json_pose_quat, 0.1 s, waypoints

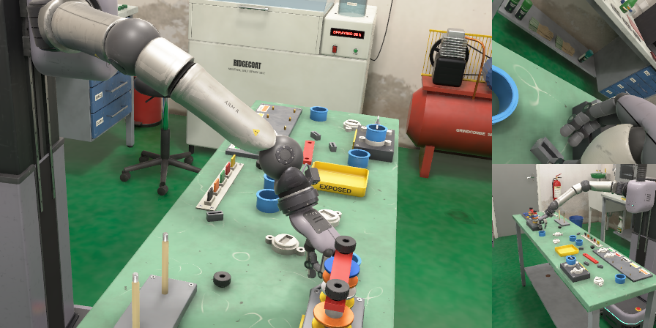R 612 -464 37, 0 0 -100, 78 -63 0, 23, tips 12 22 105, 20 57 105, 5 57 105, -8 34 55. Base. Camera 552 -1277 576, -8 91 -40, 99 12 6
{"arm": {"position": [0.612, -0.464, 0.037], "rotation": [0.001, 0.903, 0.430, -0.001], "gripper": 0.023, "thumb": [0.012, 0.022, 0.105], "index": [0.020, 0.057, 0.105], "middle": [0.005, 0.057, 0.105], "ring": [-0.008, 0.034, 0.055]}, "base": [0.000, 0.000, 0.000]}

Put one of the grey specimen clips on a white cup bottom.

{"arm": {"position": [0.612, -0.463, 0.018], "rotation": [-0.002, 0.901, 0.434, 0.000], "gripper": 0.006, "thumb": [0.013, 0.031, 0.105], "index": [0.020, 0.049, 0.105], "middle": [0.005, 0.048, 0.105], "ring": [-0.008, 0.033, 0.056]}}
